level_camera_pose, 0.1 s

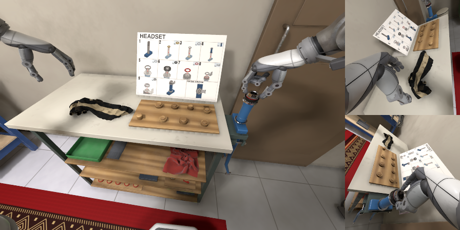R 280 242 384, 1 99 10, -83 -5 56, 23, tips 14 22 134, 16 77 136, 7 47 80, -11 44 71. L -435 214 458, 0 100 0, -82 0 -57, 81, tips 11 -2 134, 25 -100 136, 7 -100 135, -11 -100 131. Base. Head 5 42. Camera 391, 0 67 74, 100 0 0
R570560346501599510417495556023t500500500i500500500m500500500r500500500 L391553364500600500418500443081t500500500i500500500m500500500r500500500 B500500500 E500500

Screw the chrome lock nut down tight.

R570560346501599510420495560019t501501500i500494500r500500499 Lt500501500
